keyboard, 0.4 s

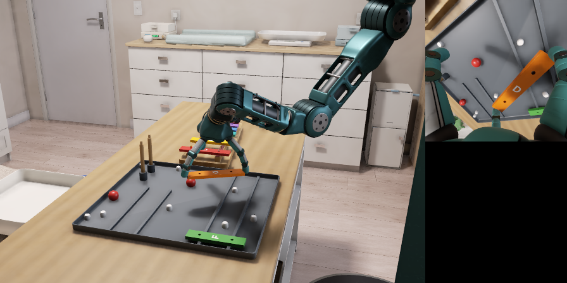R -6 489 1111, -11 98 14, 27 17 -95, 148, tips 0 -93 145, 86 50 143, -86 50 142. Base. Camera 1366, 0 35 93, 100 0 0

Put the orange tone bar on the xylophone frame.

> a76 r16 k9 e26 j10
